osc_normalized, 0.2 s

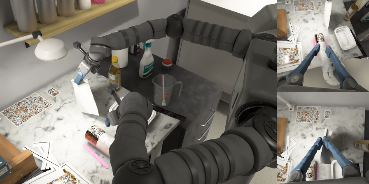R 762 -67 252, 50 -3 -87, -7 -100 0, 1. L 501 129 287, 49 -38 -79, -61 -79 0, 22. Camera 201 778 1047, 23 -72 -65, -93 -35 6

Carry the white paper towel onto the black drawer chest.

[0.000, 0.000, 0.000, 0.000, 0.000, 0.000, 1.00, 0.000, 0.000, 0.000, 0.000, 0.000, 0.000, 0.64]
